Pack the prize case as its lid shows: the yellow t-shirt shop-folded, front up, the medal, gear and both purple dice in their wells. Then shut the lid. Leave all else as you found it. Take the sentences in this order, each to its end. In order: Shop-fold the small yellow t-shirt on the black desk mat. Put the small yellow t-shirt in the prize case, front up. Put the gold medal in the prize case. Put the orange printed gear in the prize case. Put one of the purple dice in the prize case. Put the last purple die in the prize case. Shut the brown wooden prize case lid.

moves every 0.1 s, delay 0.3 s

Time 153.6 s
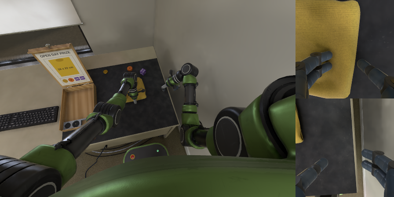C564 R539695364496599514598500522062t500460645i512539647m488539647e554653275 L474728362496599515522516404046t500532646i512469647m488469647e457632294 E488564

hold
hold
L499500499
L499501499
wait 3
L500500498
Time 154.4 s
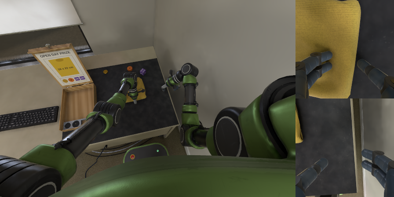C564 R539695364496599514598500522062t500460645i512539647m488539647e554653275 L474729362496599515522516404046t500532646i512469647m488469647e457632294 E488564

hold
L500501499
Lm500499499
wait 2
L499500498m500499500
hold
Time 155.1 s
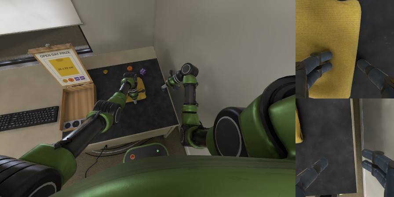C564 R539695365496599514598500522062t500460645i512539647m488539647e554653275 L474729362496599515522516404046t500532646i512469647m488469646e457631295 E488564

L499501498
hold
Lm500499501
hold
Lm500500501
hold
Li500499500
hold
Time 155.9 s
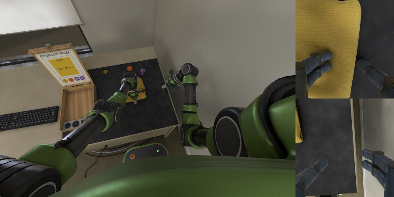C564 R539695365496599514598500522062t500460645i512539647m488539647e553654276 L474730362496599515522516404046t500532645i512469646m488469647e457631296 E488564

L499500499i500500499
Lt500496499i500503499m500503499
L499500500t500491498i500507499m500507499
L499500501t500484496i500512498m500512497
L499499502t500484495i500513497m500513497
L499499502t500480493i500518495m500517495
L498500502i500514497m500514497
L498500501t500492498
L498500501t500499502i500504501m500504501
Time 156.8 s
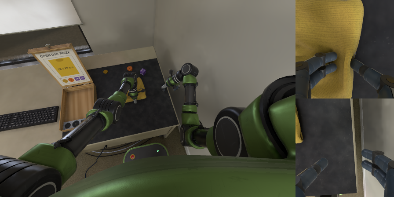C564 R539695364496599514598500522062t500460645i512539647m488539647e554653275 L473730363496599515522516404019t500516641i512480644m488480644e457630297 E488564

L499499501t500502503i500501501m500501501
L499500501t500502503i500500501m500500501
L499500501t500502502i500499501m500500501
L498500502i500500501
L498499501t500498500i500501501m500502500
